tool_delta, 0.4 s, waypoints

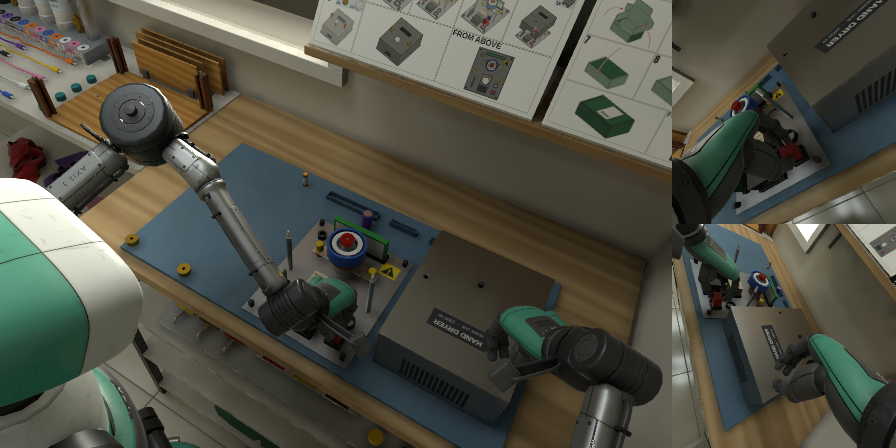R 259 642 320, 0 100 0, -17 0 99, 11, tips 15 34 125, 24 60 126, 6 60 125, -10 40 66, -21 39 59. L 27 754 434, -1 100 2, -53 1 -85, 14, tips 14 -32 124, 23 -62 125, 6 -62 125, -10 -43 56, -22 -42 51. Base. Camera 811, 3 75 66, 100 -4 0

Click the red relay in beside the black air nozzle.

R499501501500500500501t500499499i500501500m500500500r500500499l500500500 L500499505500500500486t503479493i499510497m500509496r500500500l501501501 B500500500
